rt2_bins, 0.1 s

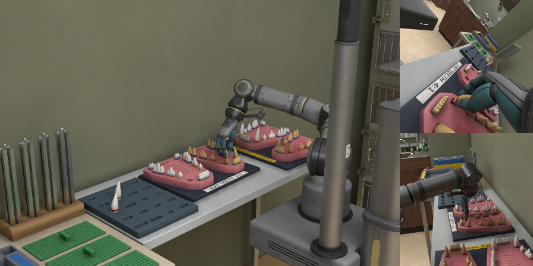R 482 -53 873, 0 0 -100, -5 100 0, 8, tips 13 28 105, 18 49 106, 3 49 106. Base. Camera -744 1271 1605, 67 -66 -34, -70 -71 0

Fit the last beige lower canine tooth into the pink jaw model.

0 128 128 126 128 128 128 255 128 128 128 128 128 128 128 128 128 128 128 128
